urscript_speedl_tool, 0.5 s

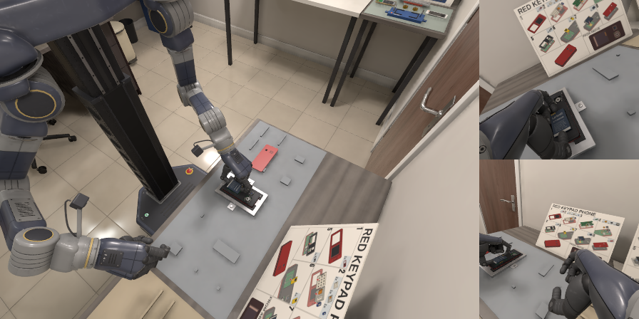R -209 599 163, 36 85 39, 90 -21 -38, 16, tips 17 25 106, 17 69 108, 6 43 74, -10 40 66, -21 39 60. L -27 712 380, -10 97 -23, -82 5 56, 26, tips 17 -19 107, 17 -75 108, 7 -45 62, -10 -43 56, -22 -42 51. Base. Camera 736, -1 82 57, 100 2 0

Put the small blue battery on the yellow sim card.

speedl(in_tool([0.000, 0.000, 0.000, 0.00, 0.00, 0.00]), a=5) # right
rq_move(213) # right
set_thumb([0.000, 0.000, 0.000]) # right
set_index([0.000, 0.000, 0.000]) # right
set_middle([0.000, 0.000, 0.000]) # right
set_ring([0.000, 0.000, 0.000]) # right
set_little([0.000, 0.000, 0.000]) # right
speedl(in_tool([0.000, -0.003, 0.004, -0.04, -0.09, -0.01]), a=5) # left
rq_move(227) # left
set_thumb([0.000, 0.000, 0.000]) # left
set_index([0.000, 0.000, 0.000]) # left
set_middle([0.000, 0.000, 0.000]) # left
set_ring([0.000, 0.000, 0.000]) # left
set_little([0.000, 0.000, 0.000]) # left
set_base([0.000, 0.000, 0.000])
